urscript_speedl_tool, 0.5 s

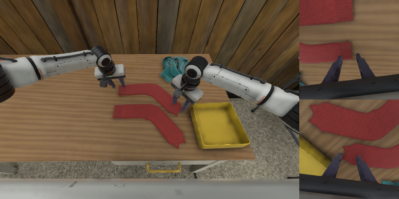R 147 548 351, -4 100 5, -63 -6 77, 49. L -175 546 488, 4 95 30, -99 7 -9, 46. Base. Head 0 55. Camera 1352, 0 81 58, 100 0 0

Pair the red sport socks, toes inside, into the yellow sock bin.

speedl(in_tool([0.001, 0.007, 0.015, 0.00, 0.00, 0.02]), a=5) # right
rq_move(157) # right
speedl(in_tool([0.005, -0.009, 0.015, 0.00, 0.00, 0.00]), a=5) # left
rq_move(163) # left
set_base([0.000, 0.000, 0.000])
set_head([0.00, 0.00])
